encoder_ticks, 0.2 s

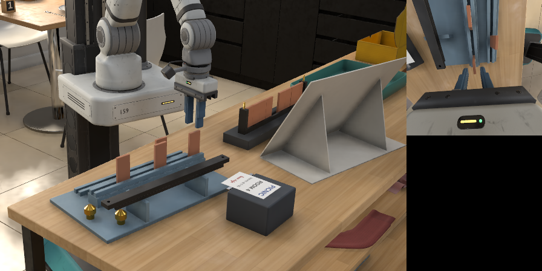R joints 4 23 114 -1 44 -102, 529 -34 142, -1 -1 -100, -99 -15 1, 27. Torso joints 481. Base. Camera 1706 -864 732, -74 54 -40, 58 82 4
2092,2305,3342,2042,2549,888,27,481,0,0,2048

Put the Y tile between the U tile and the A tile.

2091,2317,3348,2041,2530,890,27,481,0,0,2048
